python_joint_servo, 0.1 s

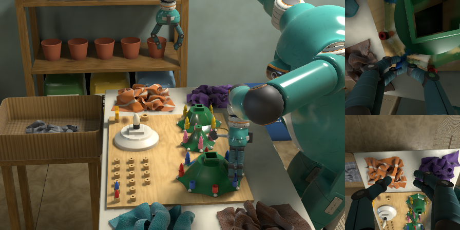R joints 107 98 -91 98 105 -82 -158, 461 -443 963, 0 0 -100, -100 -1 0, 47, tips 0 -32 145, 12 32 147, -12 31 147. L joints 95 65 -97 139 -110 88 -9, 316 234 812, 5 30 -95, -28 -91 -31, 0, tips 0 5 143, 12 -12 146, -12 0 143. Torso joints 438. Base. Camera 631 1543 1714, -9 -88 -47, -100 9 1
right.servo_j([1.863, 1.704, -1.580, 1.718, 1.826, -1.433, -2.764])
right.gripper.move(0.047)
right.move_thumb(0.000, -0.032, 0.145)
right.move_index(0.012, 0.032, 0.147)
right.move_middle(-0.012, 0.031, 0.147)
left.servo_j([1.662, 1.137, -1.685, 2.425, -1.928, 1.533, -0.151])
left.gripper.move(0.000)
left.move_thumb(0.000, 0.005, 0.143)
left.move_index(0.012, -0.012, 0.146)
left.move_middle(-0.012, 0.000, 0.143)
torso.move(0.438)
base.move(0.000, 0.000, 0.000)

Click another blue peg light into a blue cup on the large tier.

right.servo_j([1.866, 1.703, -1.578, 1.718, 1.826, -1.436, -2.761])
right.move_middle(-0.012, 0.031, 0.146)
left.servo_j([1.650, 1.139, -1.694, 2.417, -1.941, 1.523, -0.159])
left.move_thumb(0.000, -0.010, 0.136)
left.move_index(0.012, 0.005, 0.140)
left.move_middle(-0.012, 0.007, 0.140)
